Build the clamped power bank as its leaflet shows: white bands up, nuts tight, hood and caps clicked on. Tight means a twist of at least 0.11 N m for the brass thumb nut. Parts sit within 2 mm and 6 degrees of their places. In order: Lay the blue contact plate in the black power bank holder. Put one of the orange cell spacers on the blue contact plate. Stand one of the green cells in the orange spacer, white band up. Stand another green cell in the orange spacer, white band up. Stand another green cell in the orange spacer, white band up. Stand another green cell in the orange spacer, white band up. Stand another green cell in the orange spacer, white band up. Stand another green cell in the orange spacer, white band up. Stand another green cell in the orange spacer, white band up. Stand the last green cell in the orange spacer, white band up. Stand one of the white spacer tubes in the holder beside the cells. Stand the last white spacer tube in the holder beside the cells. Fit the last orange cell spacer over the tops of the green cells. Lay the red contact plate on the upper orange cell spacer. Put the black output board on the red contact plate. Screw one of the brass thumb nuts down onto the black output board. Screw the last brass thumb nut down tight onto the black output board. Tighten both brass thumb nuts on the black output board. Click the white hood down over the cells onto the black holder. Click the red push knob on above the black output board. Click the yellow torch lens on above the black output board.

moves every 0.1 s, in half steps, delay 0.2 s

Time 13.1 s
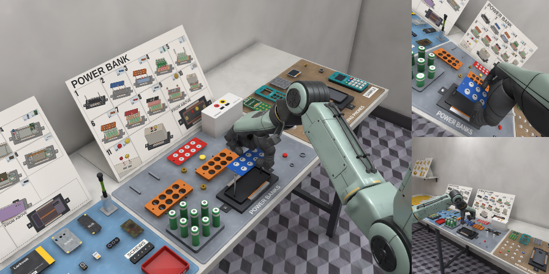C538 R524679456500600500425500566024t522526629i522586630m508552584r487550574e579638360

R498512500
R500512500502500498500
R500514500
R500518500
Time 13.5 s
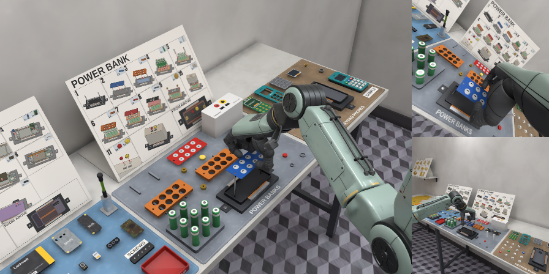C538 R523681456503600502424501565024t522526629i522586630m508552584r487550574e579638360

R500526500
R500542500
R500556500
R500556500
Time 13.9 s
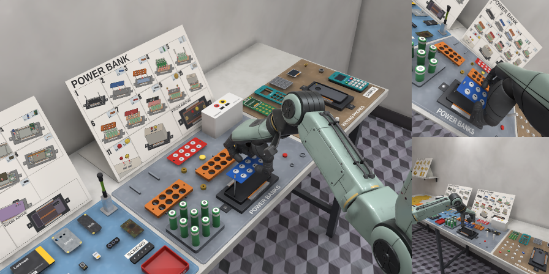C538 R523686456503600503424501565025t522525629i522586630m508552584r487550574e580638359

R500544500
R500530500
R500518500
hold
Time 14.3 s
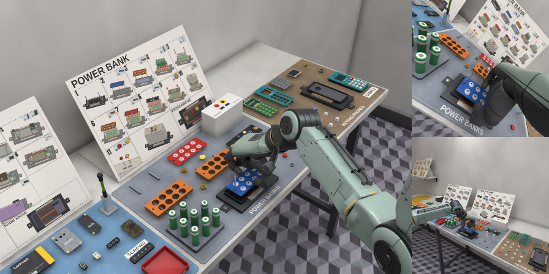C538 R524698456503600502424501565024t522526629i522586630m508552584r487550574e580638359

hold
R500500500t500503499
R500498500t499501501i500498501m500500501r500499501
R500496500t498497504i499504505m500500504r500499504
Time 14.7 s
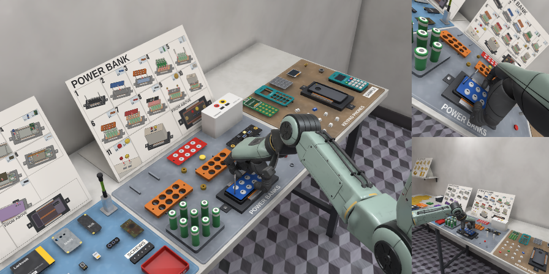C538 R524699456503600503424500565024t522526629i522586630m508552584r487550574e580638358

R500496500t499494504i498508506m500500506r500499505
R500496500t499493505i498509506
R500498500t497495503i498510504
R498498502t497498502
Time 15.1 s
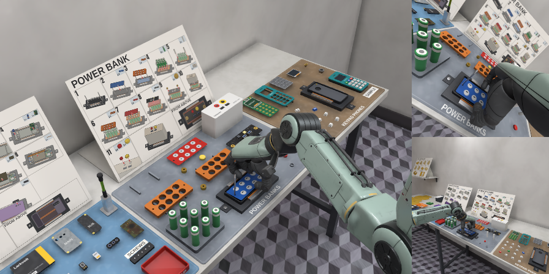C538 R524698456503600503424500565029t521522633i522587634m508552588r487548579e580638358

R500494502
R500482500i500500501
R500468500t502500500i500498500
R500454500
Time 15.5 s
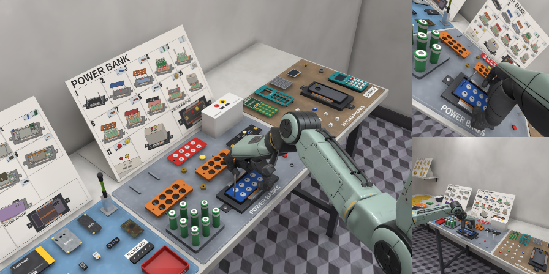C538 R524697456503600503424501565037t518518636i520596637m508552590r487548579e580638358

R500442500
R500434500
R500434500
R500444500
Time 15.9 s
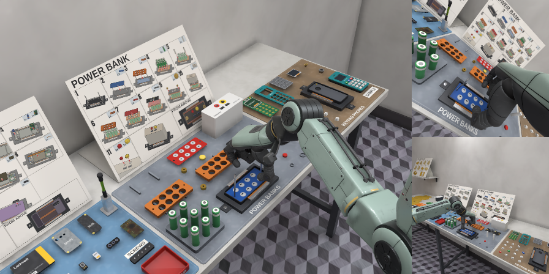C538 R524685456503600503424500565036t520518636i520594637m508552590r487548579e580638359

R500460500
R500480500
hold
hold
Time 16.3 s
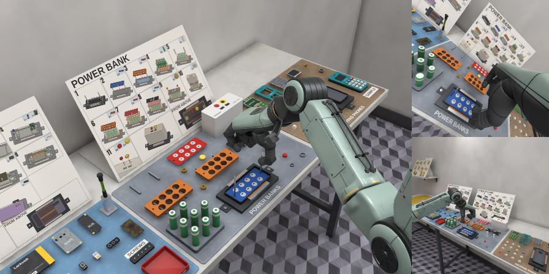C538 R524674456503600503424500565036t520518636i520594637m508552590r487548579e579638361

R500500500
hold
Rt501497503i500504504m500500505
Rt504488510i503514511m499506526
Rt500479512i505524512m498533551
Rt498475508i509521507m499560551
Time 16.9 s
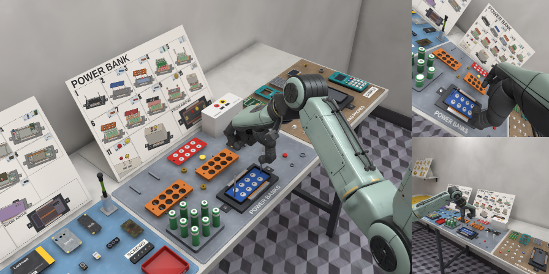C538 R524674456503600503424501565039t521516638i520597640m508552593r487548579e579638361

Rt499482503i507515501m499564531
Rt501490500i505507499m503539508
Rt499496499m502519500
hold
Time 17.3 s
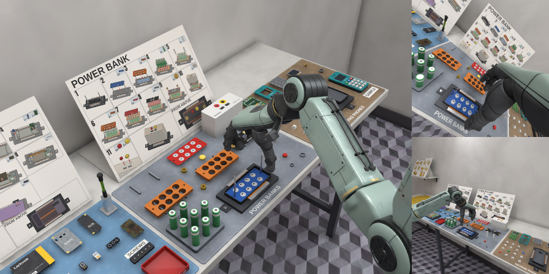C538 R524674456503600503424501565111t521489648i529624650m506615650r487548579e579638361

hold
hold
hold
R478494497t500506501i500496501m500498500
R456492492498500502500t500509501i500492501m500495500
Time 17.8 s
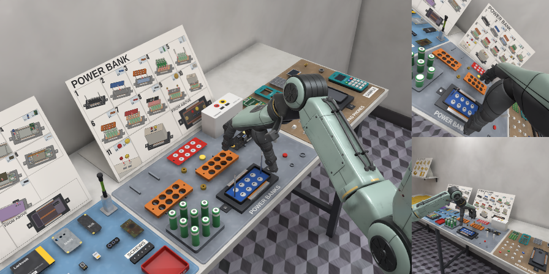C538 R524674456503600503424501565115t519487647i530625649m508626650r487548579e579638361

R437496487t500512501i500490501m500491500
R425504486t500511500i501490500m500490500
R419508484500500502500t500511500i501490500m500489500
R419508484t500511500i500490500m500489500
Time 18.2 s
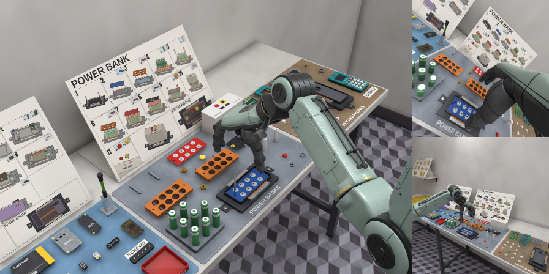C538 R513673454503600502424501565100t519498649i530615650m508619649r487548579e576638364

R421508484498502504500t500511500i500489500m500489500
R421508484t500507500i500489500m500489500
R419508484t500504500i500496500m500490500
R419512484500500502500t500503500i500496500m500495500
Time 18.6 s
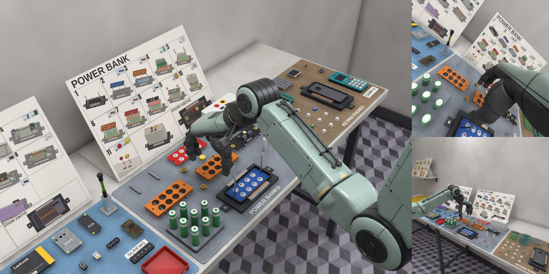C538 R495675450502600501425501566073t519511649i531602650m508605649r487548579e571637368

R425522484t500500501i500499500m501500500
R435532486500502504500t500505500i500496500m500499500r500500499
R455544489t500501500i500499500r500500501
R474552495i500499500m500499500
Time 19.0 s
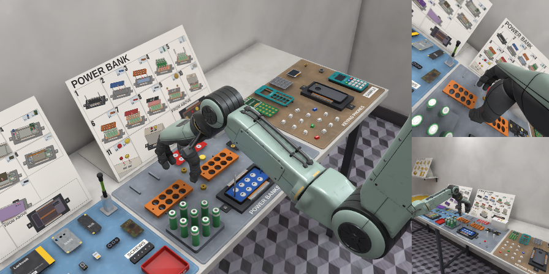C538 R476681446501600500425501567064t519514649i531597650m508598650r487548579e564635372

R490546497t500499500m500499500r500500501
R498530500
R502514500t500501500
R502504500
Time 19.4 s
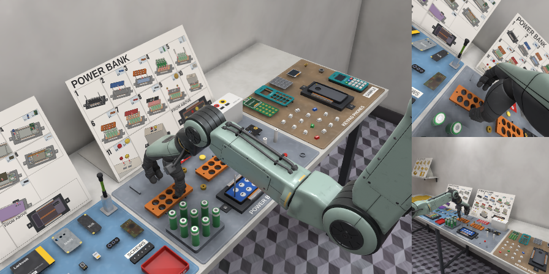C538 R472689445500600500425500567062t519515649i531596650m508597650r487548580e563635372

hold
hold
R500516500498500500500
R502530498498498500500
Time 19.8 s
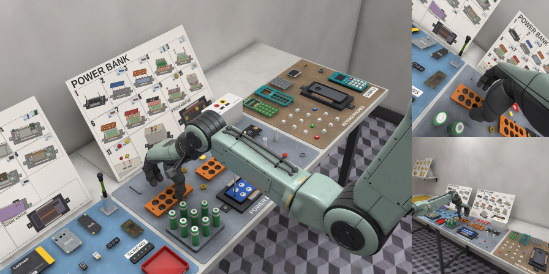C538 R472691445500600500425500567061t520516649i531596650m508597650r487548580e563635372

R502530498
R500522498
R500516500
R500512500
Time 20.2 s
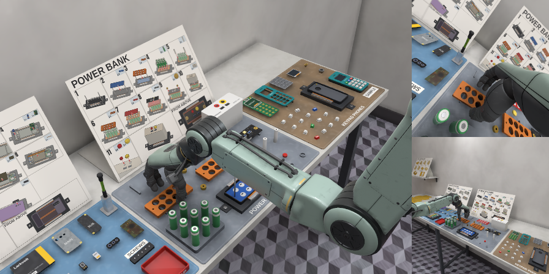C538 R472696445500600499425500566061t520516649i531596650m508597650r487548580e563635372

R500508500
R500502500
hold
Rt500502500i500498500m500499500
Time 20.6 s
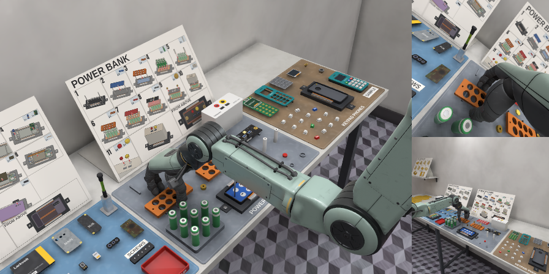C538 R472698445500600499425500566061t520516649i531596650m508597650r487548580e563635372

Rt500505500i500495500m500495500
Ri500495500
Rt500505500i500494500m500495500
Rt500504500i500494500m500496500
Rt500499500i500499500m500496500
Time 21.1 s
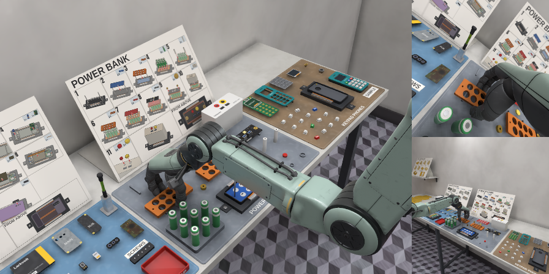C538 R472698445500600499425500566051t520521649i531591650m508592650r487548580e563635372

Rm500495501
Rt500504499i500497499m500499500r500500499
Rt501512498i499493499m500498499r500500497
Rt501517498i499491499m500496498r500500496
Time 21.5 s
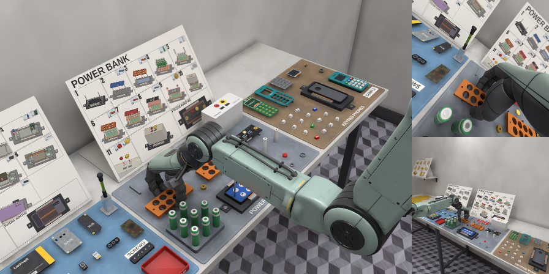C538 R472698445500600500425500566050t520520649i531589650m508588650r487548580e563635372

R500498500t501517498m500494498
R500492500i499491498m500493498r500500496
R500482500i499490498
R504466500r500500497
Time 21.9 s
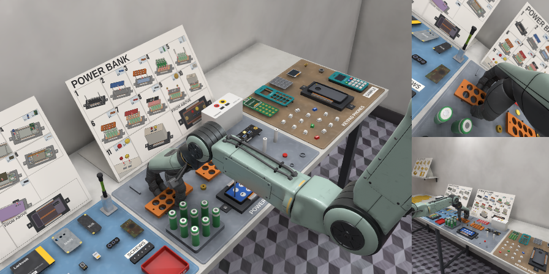C538 R472697445500600500425500566047t519522649i531588650m508589650r487548575e563635372

R514454503r500501497
R538446508
R563444513r500501497
R583450517
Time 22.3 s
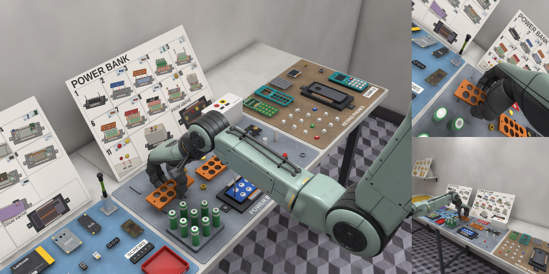C538 R476688446500600500425500566047t519522649i531588650m508589649r487549571e565636371

R595460519r500501497
R597464521
R597464521
R597466521r500501499
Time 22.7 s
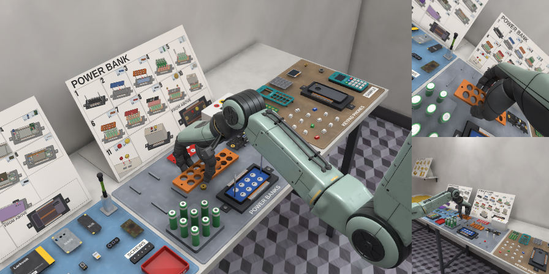C538 R496678450499600500425499566047t519522649i531588650m508589649r487550568e573637366

R595468519
R589478519
R577492516
R547512511
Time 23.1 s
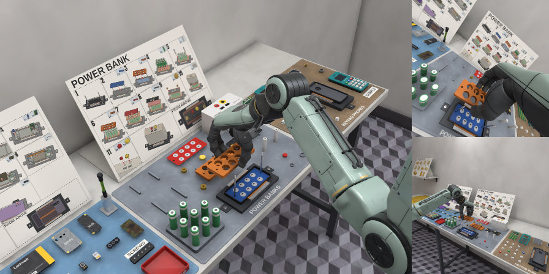C538 R517671454499600500425499566047t519522649i531588650m508589649r487551567e578638363

R520524505
R506518502
hold
hold
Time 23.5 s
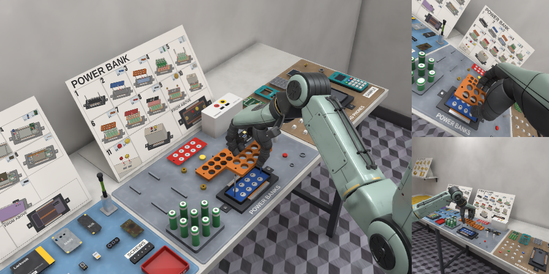C538 R523674455500600499425500566047t519522649i531588650m508589649r487551567e579638361

hold
R498506500498502500500
R498512498498504502500
R498516498498502502500
R500516498
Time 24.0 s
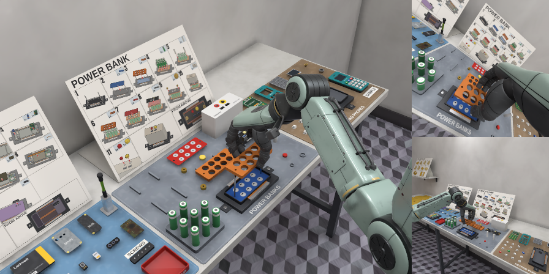C538 R523676455499600498426500567047t519522649i531588650m508589649r487551567e579638361

R500520500
R500526500
R500542500
R500556500
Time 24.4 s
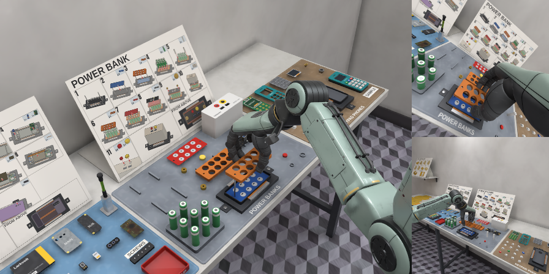C538 R523682455499600498426501567047t519522649i531588650m508589649r487551567e579638360

R500556498
R500544498
R500528500
R500518500
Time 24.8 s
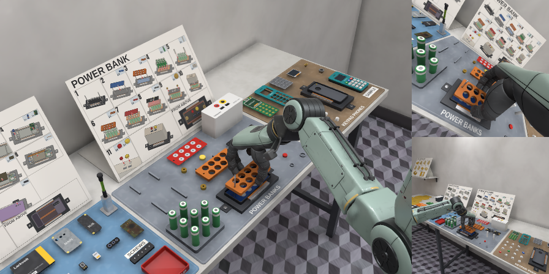C538 R523692455499600497426501567047t519522649i531588650m508589649r487551567e580638359

hold
hold
Rt502516497
R500500500
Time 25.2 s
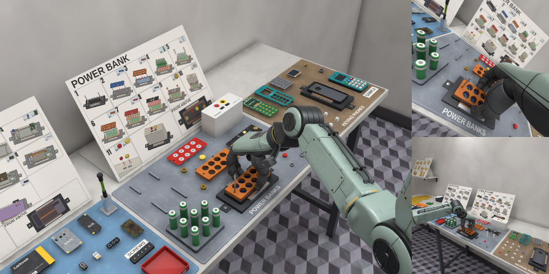C538 R523694455499600498426501567047t519522649i531588650m508589649r487551567e580638359

Rt502512498i499493499m500495499
Rt500504500i500498500m500498500
Rt499500500i500501500m500501500
Rt500499500
Ri500501500m500501500
Rt500499500i500501500m500501500
Rt500497500i500503500m500503500
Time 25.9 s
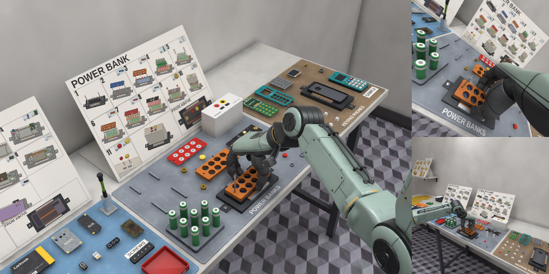C538 R523694455499600498426501567051t519520649i531590650m508590650r487551567e580638359

Rt500494500i500506500m500506500r500499503
Rt500496500m500505500r500497507
Rt500499500r500498509
hold
